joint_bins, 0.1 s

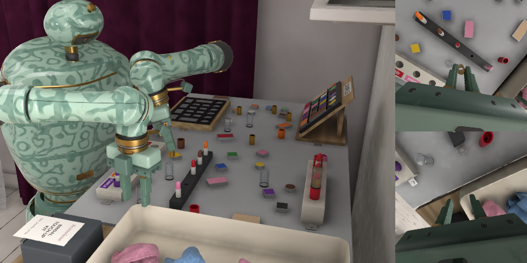R joints 129 14 -105 68 -103 106 -94, 641 -83 90, 0 0 -100, 93 37 0, 40. L joints 129 23 -90 106 146 -130 6, 518 98 121, 15 22 -96, 84 -54 0, 17. Torso joints 130. Base. Camera 1360 -484 590, -72 57 -39, 62 78 0

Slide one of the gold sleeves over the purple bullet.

128 128 128 128 128 128 128 93 128 114 131 121 131 127 132 26 128 128 128 128
